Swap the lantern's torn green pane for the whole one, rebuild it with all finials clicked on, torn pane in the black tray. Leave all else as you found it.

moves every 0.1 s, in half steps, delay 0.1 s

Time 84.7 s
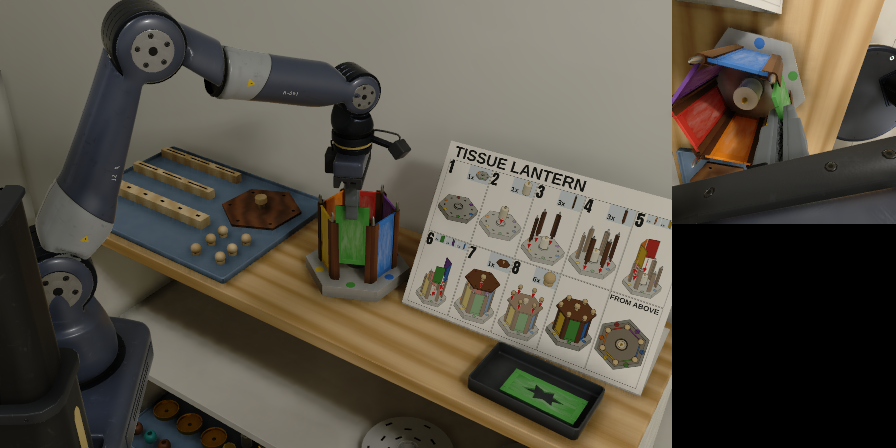C532 R508671531500600500483500401003e437580496

R500536500
R498526499
R500512500
hold
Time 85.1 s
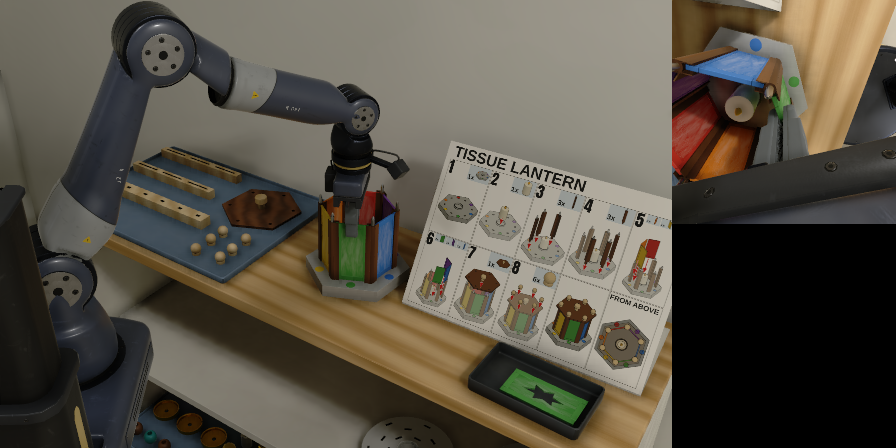C532 R508678531501600500483500401003e440581498

hold
hold
R498504499500500500525
hold
hold
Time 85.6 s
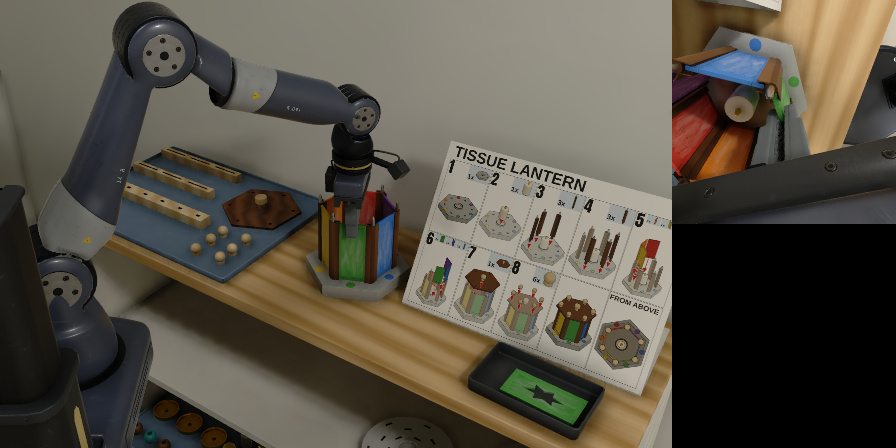C532 R508679531500600500483500401014e440582498

hold
hold
hold
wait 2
R500484500500496500500
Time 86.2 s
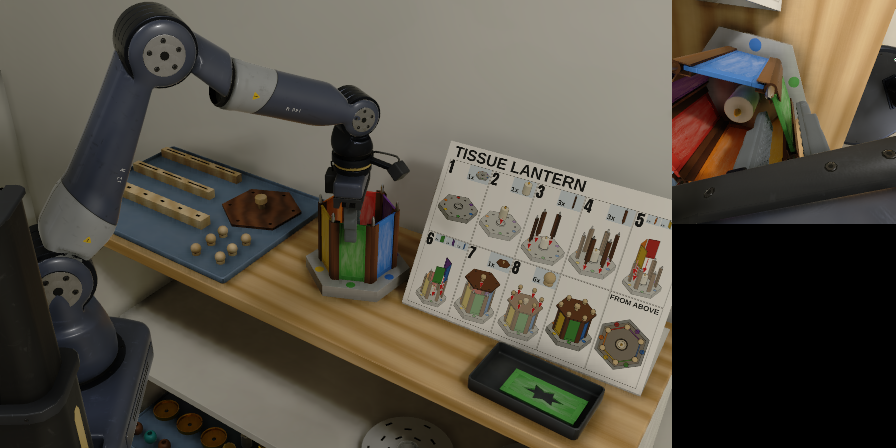C532 R508679531500600500483500401028e440582498

R499466502500490500500
R497438503500482500500
R491422508500474500517
R475438532500470500500
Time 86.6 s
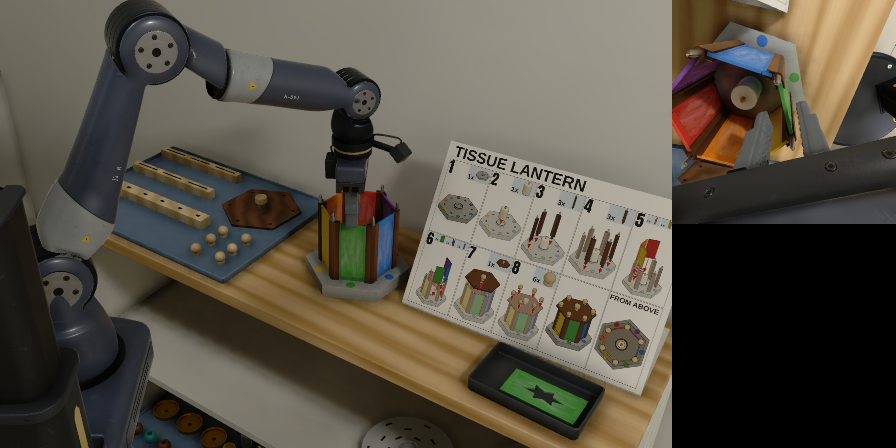C532 R508670532500600500493500400028e438580497

R457468560500468500500
R445488579500468500500
R441496584500468500500
R438500587500468500500
